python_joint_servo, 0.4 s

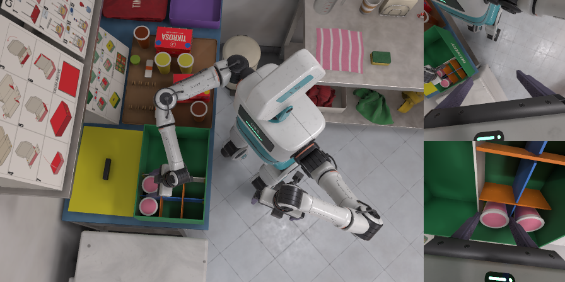R joints 94 13 -112 84 -114 83 -63, 581 -126 117, 40 -34 -85, 65 76 0, 84. L joints 161 52 -113 102 -41 115 -98, 298 273 494, 0 0 -100, -50 87 0, 128. Torso joints 397. Base. Camera 594 260 1836, -19 -22 -96, -80 60 3
right.servo_j([1.646, 0.230, -1.947, 1.466, -1.982, 1.444, -1.107])
right.gripper.move(0.084)
left.servo_j([2.803, 0.910, -1.971, 1.779, -0.719, 2.009, -1.705])
left.gripper.move(0.128)
torso.move(0.397)
base.move(0.000, 0.000, 0.000)

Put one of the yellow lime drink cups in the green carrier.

right.servo_j([1.704, 0.251, -1.913, 1.542, -1.940, 1.504, -1.086])
